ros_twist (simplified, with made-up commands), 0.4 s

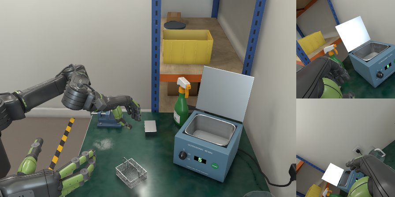R 399 -106 396, 23 97 -2, 97 -23 -7, 96, tips 15 -12 123, 21 106 124, 4 106 125, -13 107 122, -28 104 102. L 508 232 212, 45 0 -89, -64 -70 -32, 25, tips 15 -27 124, 21 -66 125, 4 -67 125, -12 -67 122, -28 -69 109. Camera 586 -531 792, -3 84 -54, 100 3 0

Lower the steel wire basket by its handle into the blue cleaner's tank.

right_twist: {linear: {x: 0.000, y: 0.000, z: 0.000}, angular: {x: 0.00, y: 0.00, z: 0.00}}
right_gripper: {position: 0.096}
right_thumb: {thumb_x: 0.000, thumb_y: 0.000, thumb_z: 0.000}
right_index: {index_x: 0.000, index_y: 0.000, index_z: 0.000}
right_middle: {middle_x: 0.000, middle_y: 0.000, middle_z: 0.000}
right_ring: {ring_x: 0.000, ring_y: 0.000, ring_z: 0.000}
right_little: {little_x: 0.000, little_y: 0.000, little_z: 0.000}
left_twist: {linear: {x: -0.068, y: -0.113, z: -0.137}, angular: {x: 0.52, y: -0.26, z: 0.01}}
left_gripper: {position: 0.025}
left_thumb: {thumb_x: 0.000, thumb_y: 0.000, thumb_z: 0.000}
left_index: {index_x: 0.000, index_y: 0.000, index_z: 0.000}
left_middle: {middle_x: 0.000, middle_y: 0.000, middle_z: 0.000}
left_ring: {ring_x: 0.000, ring_y: 0.000, ring_z: 0.000}
left_little: {little_x: 0.000, little_y: 0.000, little_z: 0.000}
